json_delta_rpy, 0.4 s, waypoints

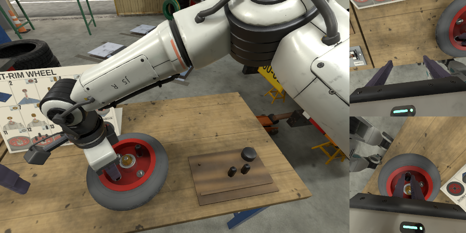R 368 128 936, 0 0 -100, 87 49 0, 18. L 329 361 1003, 0 0 -100, 1 -100 0, 104. Base. Camera 149 -13 1363, 68 -11 -72, -16 -99 0

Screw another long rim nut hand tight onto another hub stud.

{"right": {"position": {"x": 0.9, "y": -0.9, "z": -0.1}, "rotation": {"roll": -0.2, "pitch": 0.0, "yaw": -13.1}, "grip": 0.26}, "left": {"position": {"x": 0.3, "y": -0.1, "z": 0.0}}, "base": {"forward": 0.2, "left": 0.0, "turn_left": 0.0}}
